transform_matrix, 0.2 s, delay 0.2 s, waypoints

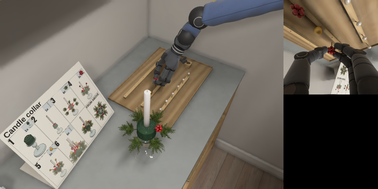R 817 -529 95, 34 30 -89, -71 71 -3, 16, tips 0 -20 176, 15 19 178, -15 17 177. Base. Camera 400 226 898, 38 -57 -73, -83 -56 0
matrix: -0.625 -0.705 0.336 0.817 -0.639 0.709 0.299 -0.529 -0.449 -0.028 -0.893 0.095; gripper: 0.016; thumb: 0.000 -0.020 0.176; index: 0.015 0.019 0.178; middle: -0.015 0.017 0.177
base: 0.000 0.000 0.000

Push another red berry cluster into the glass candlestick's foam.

matrix: -0.627 -0.706 0.330 0.814 -0.642 0.708 0.293 -0.506 -0.441 -0.028 -0.897 0.115; gripper: 0.001; thumb: 0.000 -0.016 0.175; index: 0.015 0.015 0.176; middle: -0.015 0.015 0.177
